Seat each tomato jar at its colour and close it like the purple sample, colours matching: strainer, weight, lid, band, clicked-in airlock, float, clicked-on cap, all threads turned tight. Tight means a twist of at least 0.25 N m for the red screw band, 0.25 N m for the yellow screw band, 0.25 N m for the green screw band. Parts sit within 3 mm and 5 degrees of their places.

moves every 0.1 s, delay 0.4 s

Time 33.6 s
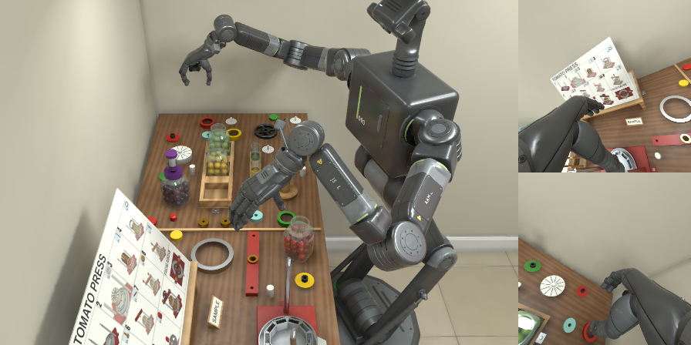C539 R450730668500600499400500507061t515509625i524585625m507585626r490540566l479539560e540716691 L504708476500600500593500536096t515512623i521394624m504394625r487393622l472396602e579707448

Li502500500r500547490l503533506
Li502500500m502500500r502562461l507560489
Lr503543450l507556460
Lr502517459l502528455
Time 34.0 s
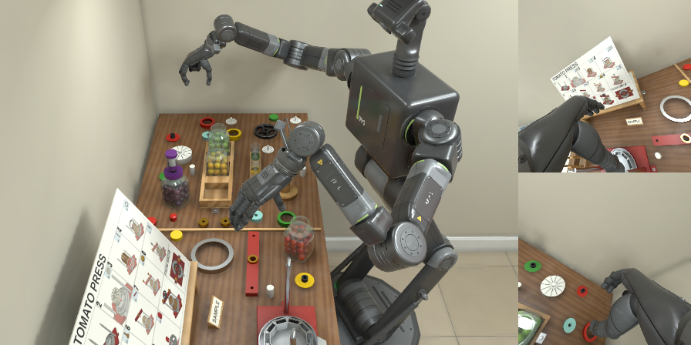C539 R450730668500600500400500507061t515509625i524585625m507585626r490540566l479539560e540716691 L504708475500600500593500536096t515512623i521394624m504394625r487393622l472396602e579707448

Ll501504470
Ll500499492
L501499499500501500500t500498501i501505501m500502500r500500497l501500496
L503495501500507500500t500493501i501511501m500508500e505495496
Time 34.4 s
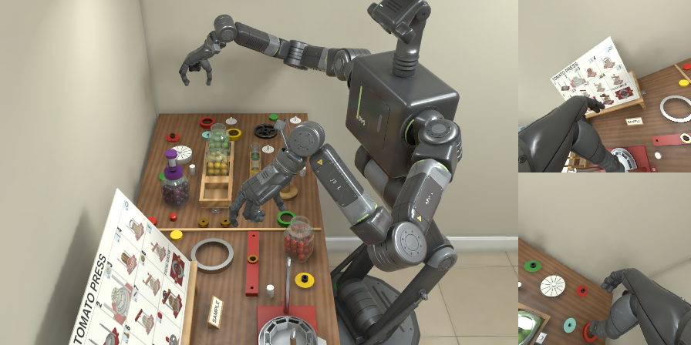C539 R450730668500600500400500507061t515509625i524585625m507585626r490540566l479539560e540716691 L504708475500600500593500536096t515512623i523395624m506394625r489453597l477446601e579707448

L504490504500513500500t500489501i500514501m500512500e508488493
L508490508500518500500t500487501i500512500m500512500e511490492
L511495513500520500500t500488500i500504500m500512500
L515503520500521500500t500495500i500504500m500505500
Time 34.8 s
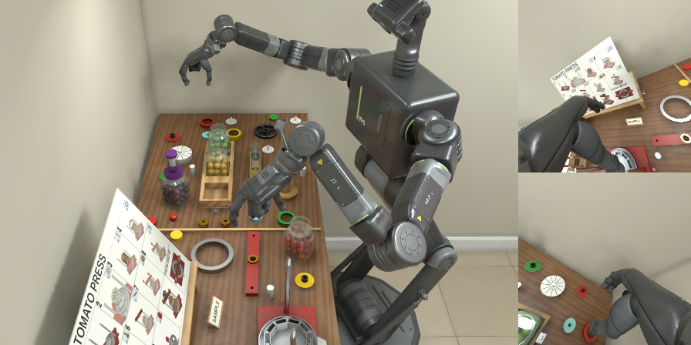C539 R450730668500600500400500507061t515509625i524585625m507585626r490540566l479539560e540716691 L504708475500600500593500536096t515512623i523395624m506394625r490460568l478461562e579707448

L517509525501521500500t500495500m500505500
L520516530501521500500t500490500i500506500m500504500r500500499l500500499
L522522533501521500500t500499500i500501500m500501500r500499500l500500499
L524528535500520500500t500501500m501500500l500500501
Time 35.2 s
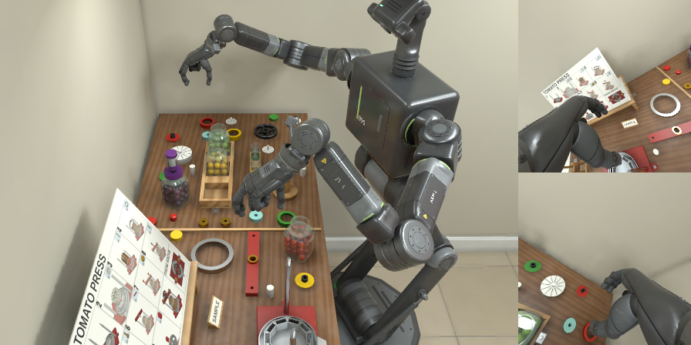C539 R450730668500600500400500507061t515509625i524585625m507585626r490540566l479539560e540716691 L505705478500600500598500518075t515499625i524411626m506407625r490460566l479461560e582704446

L525532537500520500500r500500501l500500501
L525536538501520500500
L524539538501520500500
L523540535501520500500m499500500
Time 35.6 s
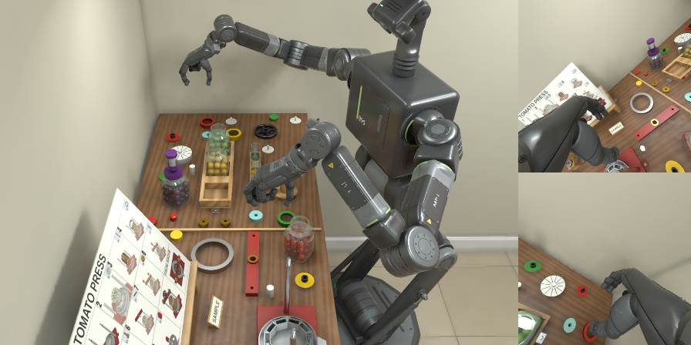C539 R450730668500600500400500507061t515509625i524585625m507585626r490540566l479539560e540716691 L513711490500600500599500486060t515489625i524415626m506414625r490460565l479461559e585709445

L523541534500520500500
L521542531500520500500
L519541528501521500500
L516538523501521500500
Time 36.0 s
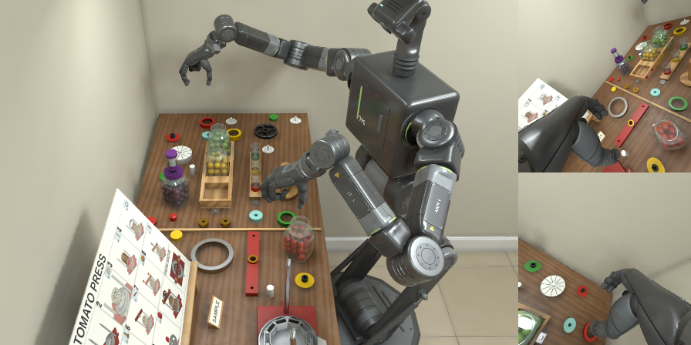C539 R450730668500600499400500507061t515509625i524585625m507585626r490540566l479539560e540716691 L522725505500600500592500460064t515493625i524414626m507414625r490460566l479461560e590717446

L513535519501521500500
L508529513500519500500
L505523507500518500500
L503514502500512500500
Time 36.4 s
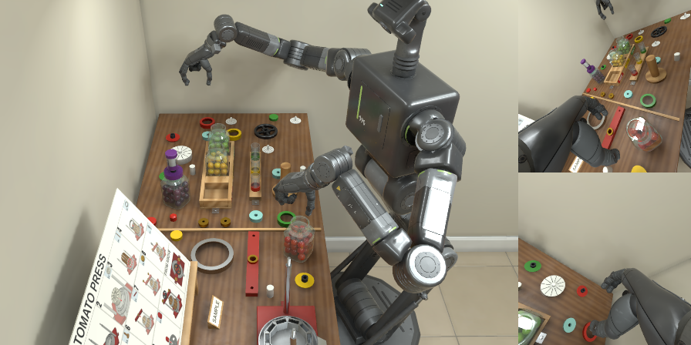C539 R450730668500600499400500507061t515509625i524585625m507585626r490540566l479539560e540716691 L530741518500600500577500437064t515493625i524414626m506413625r490460566l478461560e594726448

L502507500
hold
hold
L500499499
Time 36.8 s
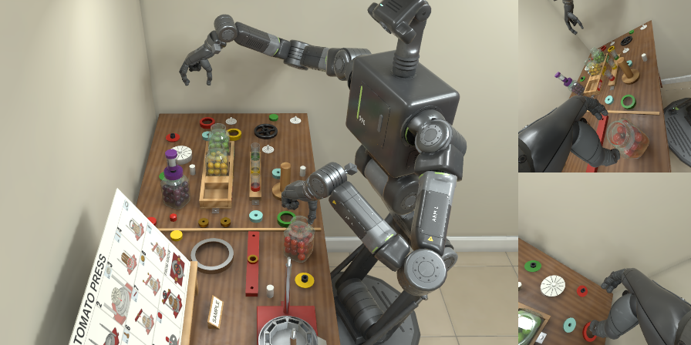C539 R450730668500600500400500507061t515509625i524585625m507585626r490540566l479539560e540716691 L534754524500600500558500418064t515493625i524414626m506413625r490460566l478461560e597731451

hold
hold
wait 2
L501499498
hold
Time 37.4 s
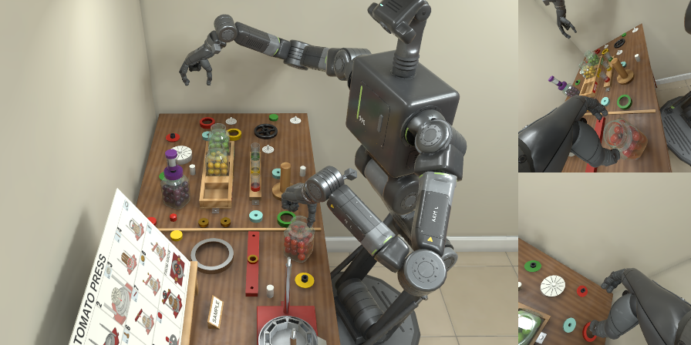C539 R450730668500600500400500507061t515509625i524585625m507585626r490540566l479539560e540716691 L534755524500600500554500416064t515493625i524414626m506413625r490460566l478461560e597732451

hold
L501499499
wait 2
L500507500
L500515501t500498500i500502500m500503500
L500520501t500496500i500504500m500505500
L501519500t500496500i500504500m500505500
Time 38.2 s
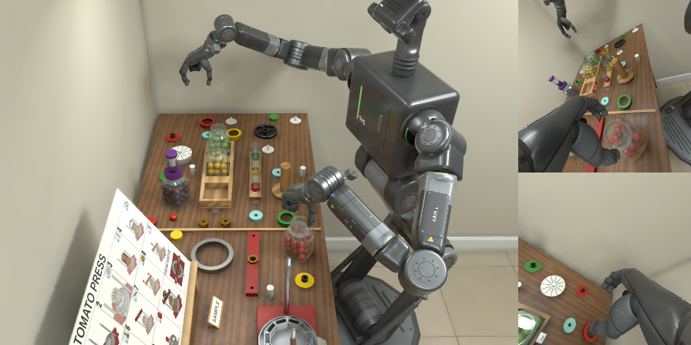C539 R450730668500600500400500507061t515509625i524585625m507585626r490540566l479539560e540716691 L534755524500600500554500416064t515493625i524414626m506413625r490460566l478461560e597731451

L501513500t500496500i500504500m500505500
Lt500496500i500505500m500505500
L500501499t500496500i500505500m500505500
Lt500496500i500505500m501500500
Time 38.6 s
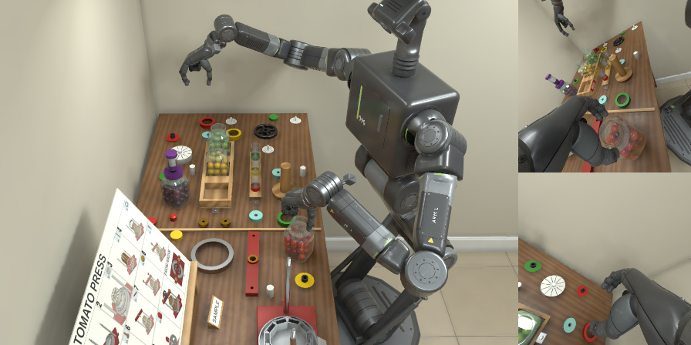C539 R450730668500600500400500507061t515509625i524585625m507585626r490540566l479539560e540716691 L534761524500600500554500416058t515490625i524417626m506417625r490460566l478461560e599733451

L501501498t500501500i500500499
L501502498t500486498i499508499m500508498r500500498l500500498
Lt502470493i498516498m499516496r500500497l501500497
Lt503459486i498523495m499522493r500500497
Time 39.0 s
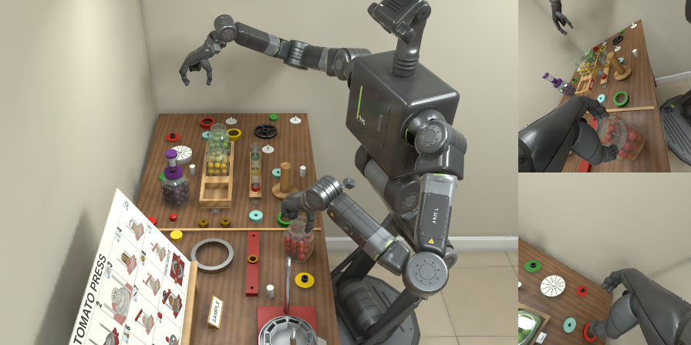C539 R450730668500600500400500507061t515509625i524585625m507585626r490540566l479539560e540716691 L534763525500600500554500416051t515486625i524421626m506421626r490460566l478461560e600734452

Lr500500497l501499497
Lt504459486i498524495m500523493r500500497
Lr500500497l500500498
L501496499r500500497l500500498
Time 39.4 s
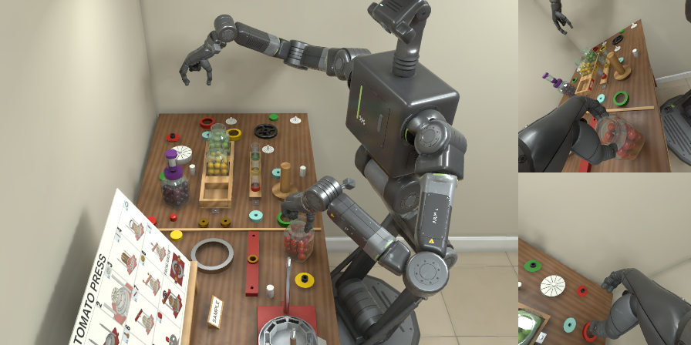C539 R450730668500600500400500507061t515509625i524585625m507585626r490540566l479539560e540716691 L534764525500600500554500416047t515483624i524422625m506422625r490460564l479461558e600735452

L501490498
L500483500500498500500r500499497l500499498
L495476504501495501500
L488473512500492501500
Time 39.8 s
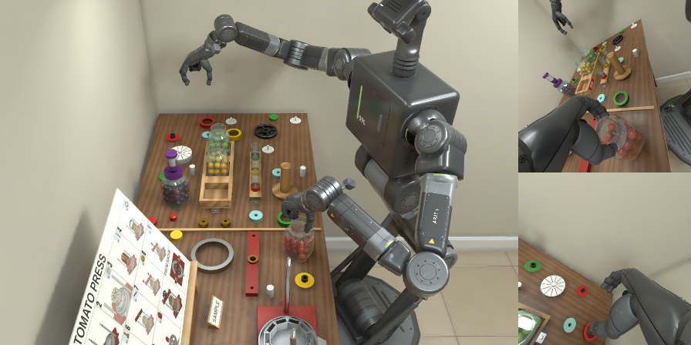C539 R450730668500600500400500507061t515509625i524585625m507585626r490540566l479539560e540716691 L534764525500600500554500416046t515483624i524422625m507422625r490460561l479460555e600735452

L479475519500491500500t504458485r500499498l500499498
L471478528500490500500
L463481533500490500500
L459482538500491501500r499498499
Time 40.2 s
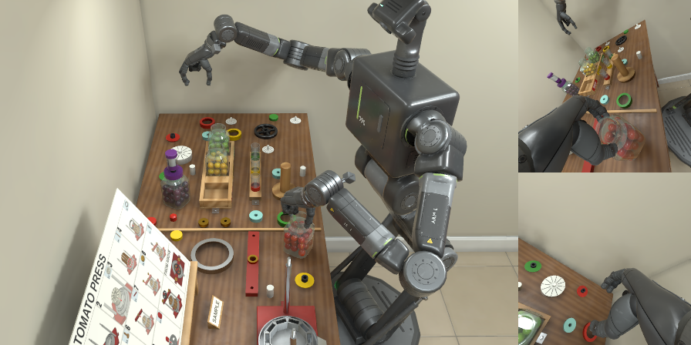C539 R450730667500600500400500507061t515509625i524585625m507585626r490540566l479539560e540716691 L533759525500600500556500417046t515483625i525423626m507423625r490459558l479459553e598734452

L457484539500492501500
L457487539501492501500
L457488539501492501500
L458490540500493501500
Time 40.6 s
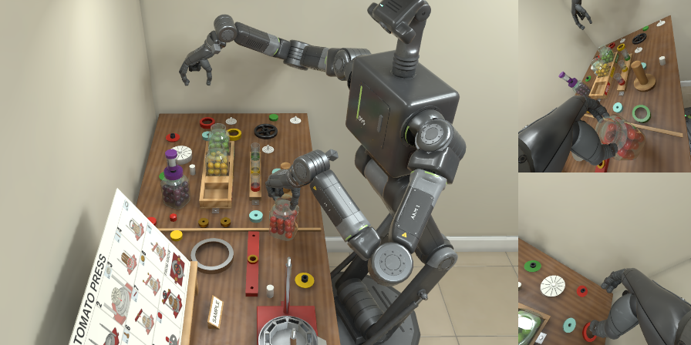C539 R450730668500600500400500507061t515509625i524585625m507585626r490540566l479539560e540716691 L523752535500600500566500425046t515483625i525423626m507423625r490458556l478458551e581735460

L457491540500493501500
L457493540500492501500
L456494541501492501500
L458497540500492501500e473479543
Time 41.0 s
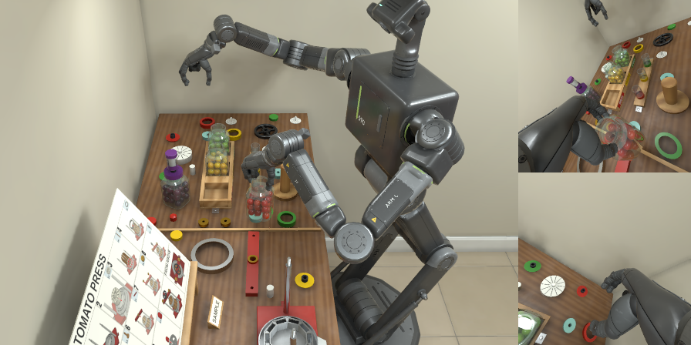C539 R450730668500600500400500507061t515509625i524585625m507585626r490540566l479539560e540716691 L503747552500600500575500434046t515483625i525423626m507423625r490457556l478458551e562733475

L459500538500491501500e474469537
L463503533500490501500e477463530
L470505526501490501500e482466525
L480506517501491501500e489475519
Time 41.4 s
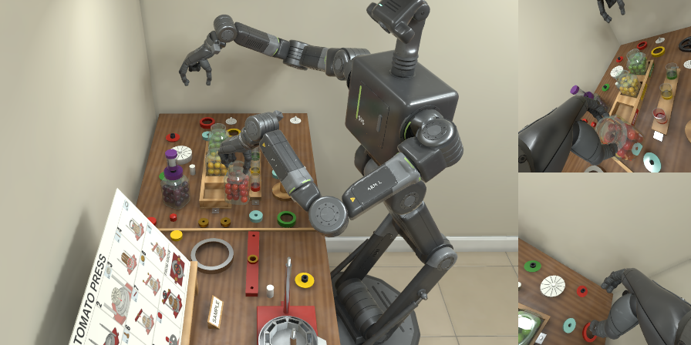C539 R449730668500600500400500507061t515509625i524585625m507585626r490540566l479539560e540716691 L486746569501600500581499442046t515483625i525423626m507423625r490457556l478458551e549728493

L489507509501492502500e494486512
L495505503500494501500e497492508
L499503500e498494503
L501499499e498492501
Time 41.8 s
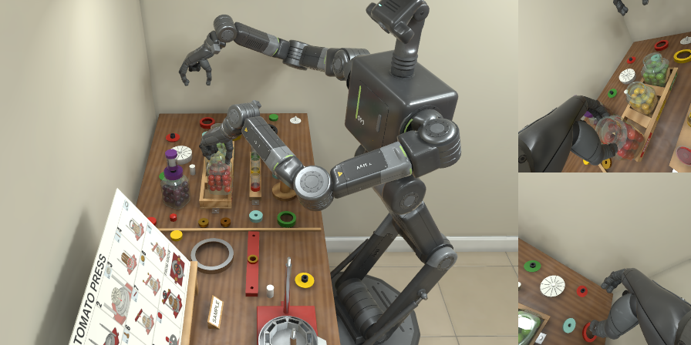C539 R449730668500600500400500507061t515509625i524585625m507585626r490540566l479539560e540716691 L472749581501600500588499453046t515483625i525423626m507423625r490457556l478458551e540716506

L502498499e498491499
Le499493499
L501498499
hold
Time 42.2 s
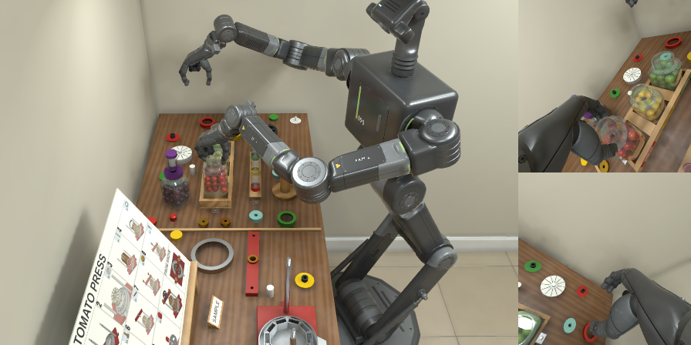C539 R450730668500600500400500507061t515509625i524585625m507585626r490540566l479539560e540716691 L469751583500600500591500459046t515483625i525423626m507423625r490457556l478458551e538712509

hold
L502496499t505458485i497523494
hold
L501499501e499496503
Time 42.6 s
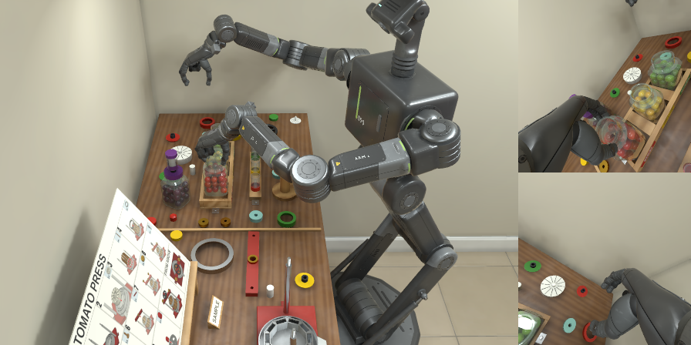C539 R450730668500600500400500507061t515509625i524585625m507585626r490540566l479539560e540716691 L469752583500600500591500459046t515483625i525423626m507423625r490457556l478458551e538710508

L500501503e499495505
L500504503e499494504
L501504501e499495502
L502506499e499496501
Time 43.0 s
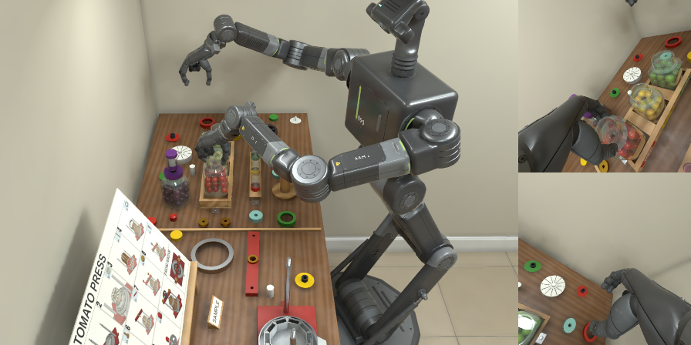C539 R450730668500600500400500507061t515509625i524585625m507585626r490540566l479539560e540716691 L469752583500600500591500459046t516483625i524423626m507423625r490457556l478458551e538710508

L502505499e500498501
L502505499e500499502
Le500500502
hold
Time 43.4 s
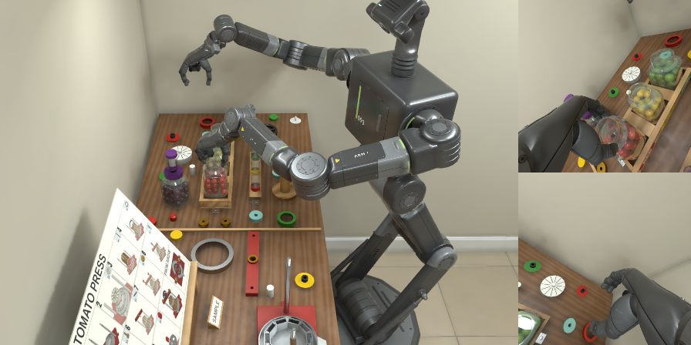C539 R449731668500600500400500507061t515509625i524585625m507585626r490540566l479539560e540716691 L469755584500600500591500459046t516484625i524423625m507423625r490457556l478458551e537708509

hold
L503503502
L503500501
L503496501
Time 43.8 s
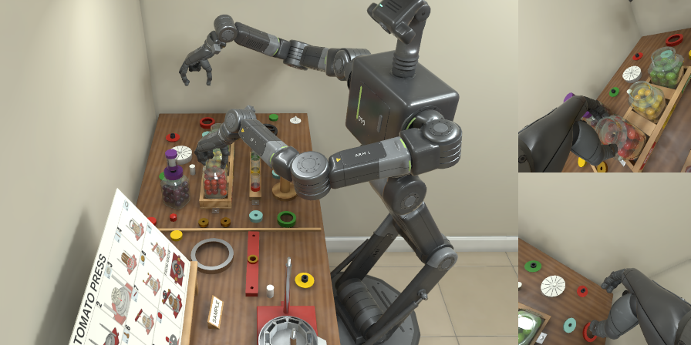C539 R450730667500600500400500507061t515509625i524585625m507585626r490540566l479539560e540716691 L469755583500600500591500459046t515484625i524423625m507423625r490457556l478458551e537707508

L501488499m499520494
L502489498501501501500
L503494498
L502499498
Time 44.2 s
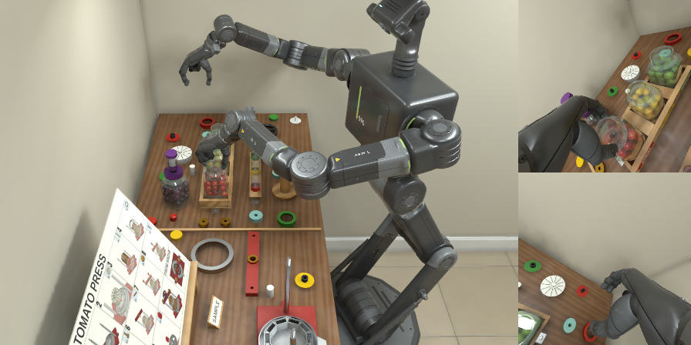C539 R450730668500600500400500507061t515509625i524585625m507585626r490540566l479539560e540716691 L469757584500600500591499459046t516484625i524423625m507423625r490457556l478458551e537708509

L501502499
L501504500
L502504501
hold
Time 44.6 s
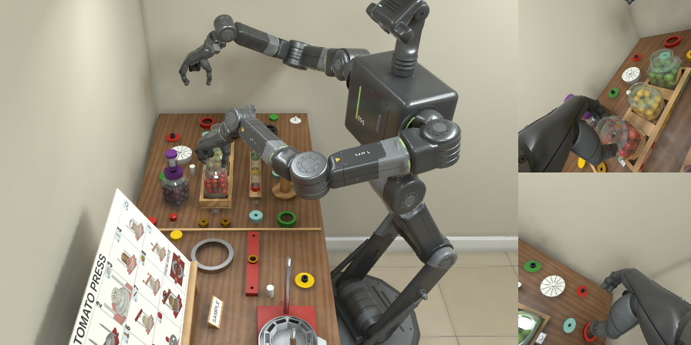C539 R450730668500600500400500507061t515509625i524585625m507585626r490540566l479539560e540716691 L469755584500600500591500458046t516484625i524423625m506423626r490457556l478458551e537707508

hold
hold
hold
hold
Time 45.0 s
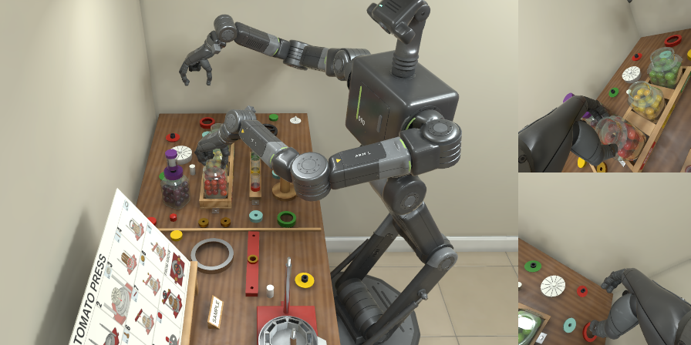C539 R450730668500600500400500507061t515509625i524585625m507585626r490540566l479539560e540716691 L469755583499600500591501458046t516484625i524423625m506423626r490457556l478458551e537708508

hold
L502495499
L503495499
hold
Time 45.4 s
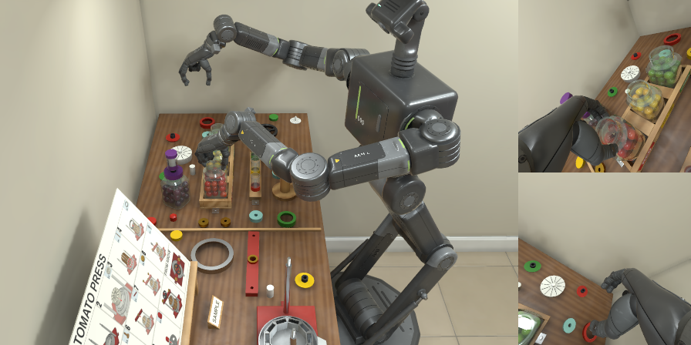C539 R449730668500600499400500507061t515509625i524585625m507585626r490540566l479539560e540716691 L469757584500600500591500458046t516484625i524423625m506423626r490457556l478458551e537708508

hold
hold
L502502500
L502507500
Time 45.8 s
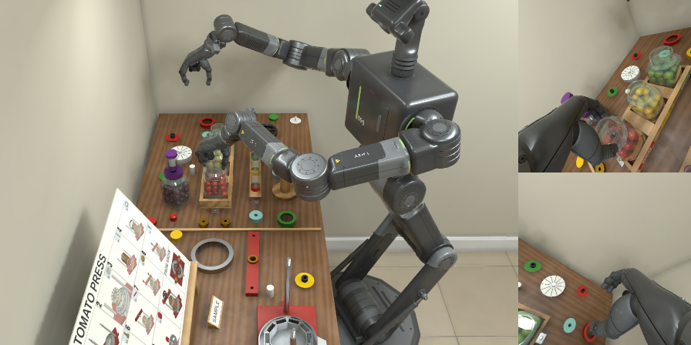C539 R449730668500600500400500507061t515509625i524585625m507585626r490540566l479539560e540716691 L469757584500600500591500458046t516484625i524423625m506423626r490457556l478458551e537708508

L502510500
L502507500
L502504500
L502503499t502466490i498517496m500516495
Lt500488499i499506500m500505499
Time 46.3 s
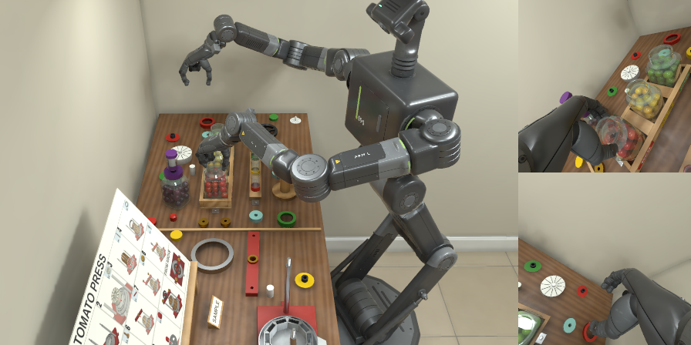C539 R450730668500600500400500507061t515509625i524585625m507585626r490540566l479539560e540716691 L469758584500600500591500458046t516484625i524423625m506423626r490457556l478458551e538709508

L502499499t500501500i500499500m500499500
Lt500502500i500499500m500499500
Lt500502500i500499500m500499500
Lt500502500i500499500m500499500
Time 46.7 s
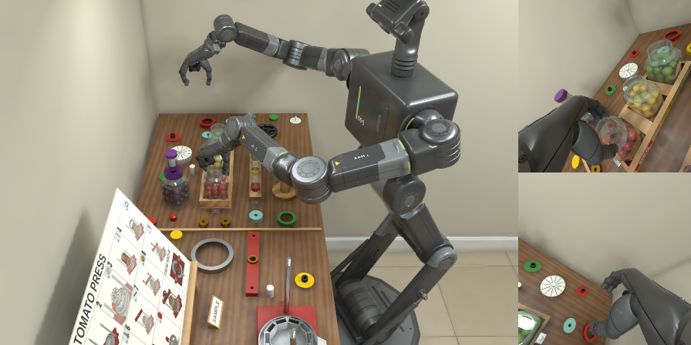C539 R450730668500600500400500507061t515509625i524585625m507585626r490540566l479539560e540716691 L469762584500600500591501458046t516484625i524423625m506423626r490457556l478458551e538711508

Lt500506500i500496500m500496500r500501501l500501501
Lt500507499i500491499m500492499r500501502
Lt500504499r500502506l501502505
Lt499500500i500498500m500498500r500501504l501501504
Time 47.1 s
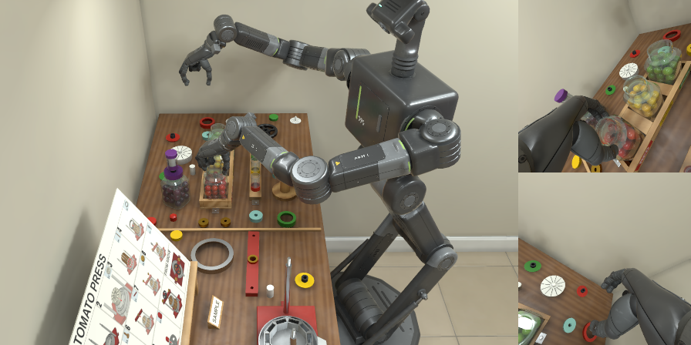C539 R450730668500600500400500507061t515509625i524585625m507585626r490540566l479539560e540716691 L469762584500600500591501458051t516486625i524420626m506420626r490457556l478458551e538711508

L501500499i500503500m500502500r500503504l501502504
Lm500503500r500501505l500500504
Lt500499500
Lr500499503l501500502
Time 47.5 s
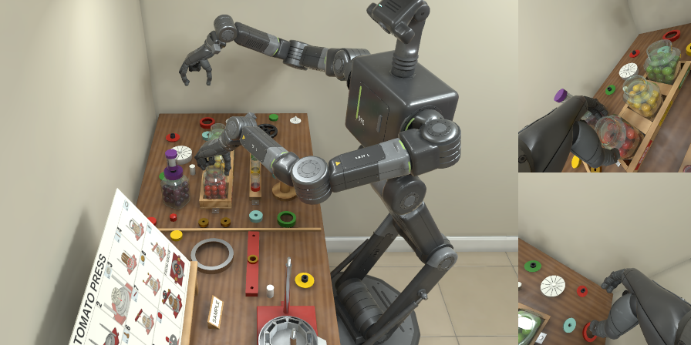C539 R450730668500600500400500507061t515509625i524585625m507585626r490540566l479539560e540716691 L469762584500600500591500458065t516493624i524412625m506413625r490458558l478460553e538711508

Ll501500501
hold
R503496501500503500500t500505500i500495500m500494500 L501493499e498493502
R505492504500509500500t500510500i500489500m500488500 L501484499
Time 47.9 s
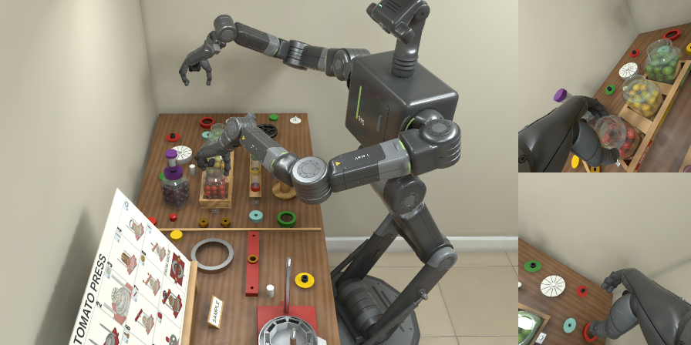C539 R450730668500600500400500507061t515509625i524585625m507585626r490540566l479539560e540716691 L469762584500600500591500458061t515491624i524415625m506415625r490460565l478461558e538711508

R510494510500513500500t500511500i500488500m500488500 L502475497
R516504516500515500500t500511500i500488500m500487500 L505470494
R522517523500516500500t500510500i500489500m500494500 L510469485e499480482
R525529528500516500500t500509500i500494500m500494500 L517471473e503480468
R527537530501514500500t500504500i500496500 L523476460e508485457
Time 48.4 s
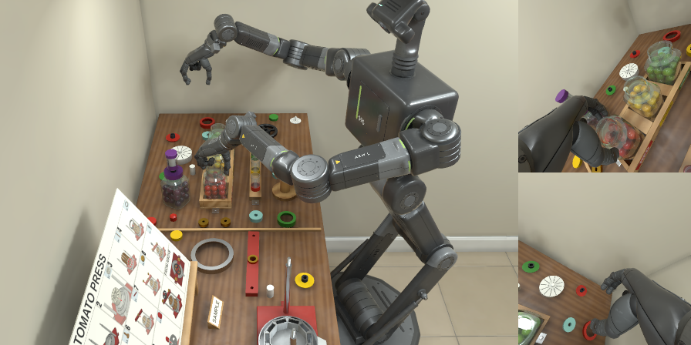C539 R450729669500600500401500512051t515513625i524579626m507579626r490540566l479539560e540716691 L469760584500600500591500458060t515491624i524415625m506415625r490460566l479461559e538709508

R527543529501513500500t500503499i500497499m500496499 L528479452e514490450
R525544527501512500500t501512496i499493498m499493497r500500498l500500498 L529483449
R523546526500512499500t500501500i500501500m500500499r500499500l501500500 L530485448
R522547525501512499500i500502501m500502501r500500501 L530487449
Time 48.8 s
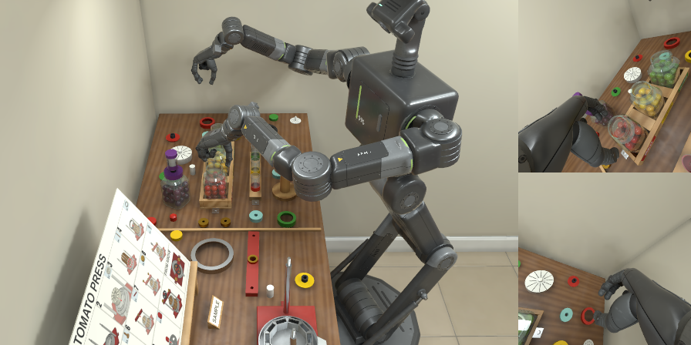C539 R456733675500600499405500530027t515525625i524566626m507568626r490540566l479539560e547723691 L471750580499600500591501458060t515491624i524415625m506415625r490460566l479461559e538703500

R521549525501512500500r500500501l500500501 L530488449
R519548522501512500500 L530490449
R517548519500513500500 L530492448e536494458
R513542513500513500500 L530493447
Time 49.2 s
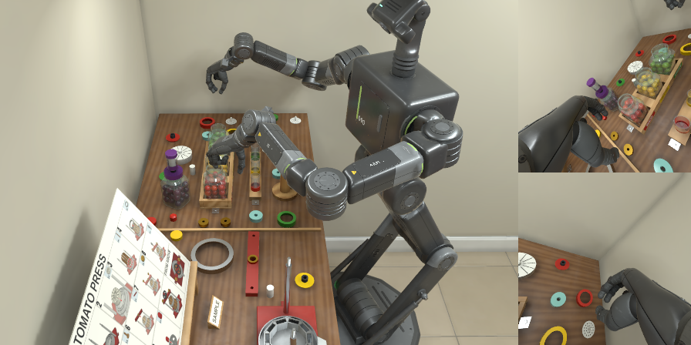C539 R465750687499600499411500546012t516534623i523561624m506561624r490540565l478539559e559737688 L481742562499600501591501458060t515491624i524415625m506415625r490460566l479461559e545700480

R509533508501512500500 L530494447
R504520504501509500500 L530495448
R501509501 L530496447
R500502500 L530497447
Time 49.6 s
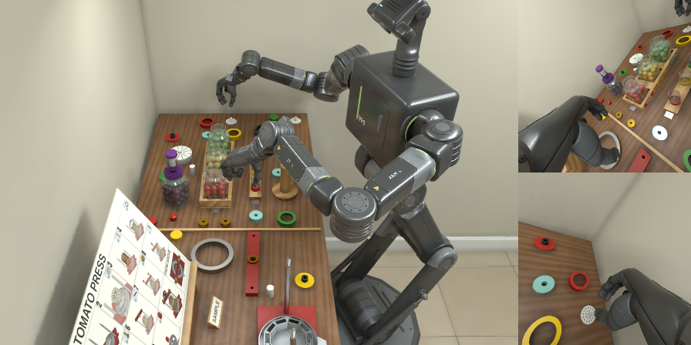C539 R474772697500600500422500562020t515529625i523564626m506565626r490540566l478539560e569745683 L494738540499600501591501458060t515491624i524415625m506415625r490460566l479461559e558699462

L529499448e555494475
L530500448
L530502448
L529505448
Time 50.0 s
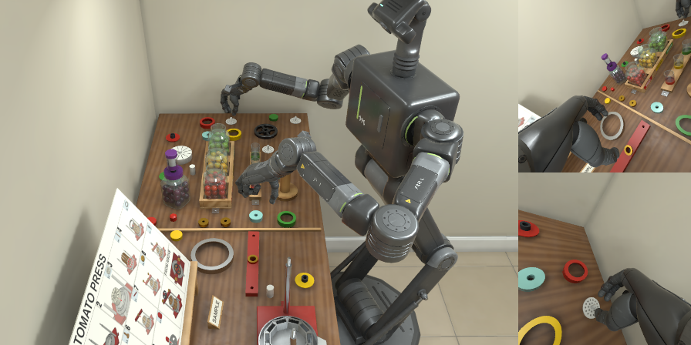C539 R476781700500600500430500571020t515529625i523564626m506565626r490540566l478539560e571749679 L505736522499600501591501458060t515491624i524415625m506415625r490460566l479461559e577698447

L527510451
L522513459
L515515472
L508512485
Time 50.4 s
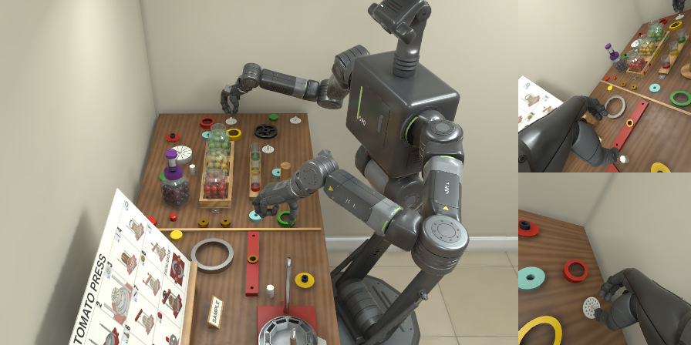C539 R476782700500600500430500571020t515529625i523564626m506565626r490540566l478539560e571749679 L518736500499600500591501458060t515491624i524415625m506415625r490460566l479461559e599696439

L503507493
hold
hold
hold
